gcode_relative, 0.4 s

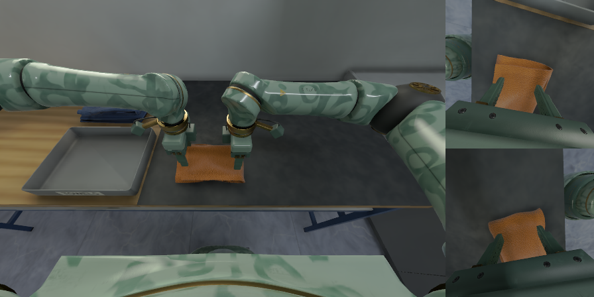R 408 -44 82, 0 0 -100, -100 1 0, 70. L 416 115 82, 0 -1 -100, 100 0 0, 64. Base. Head 0 55. Camera 158 0 474, 57 0 -82, 0 -100 0

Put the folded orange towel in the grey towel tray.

T1 G91 G1 X70.1 Y3.4 Z11.8 A0.4 B5.5 C0.1 S59.6
T2 G91 G1 X67.8 Y-1.9 Z11.7 A0.1 B5.6 C0.0 S59.5
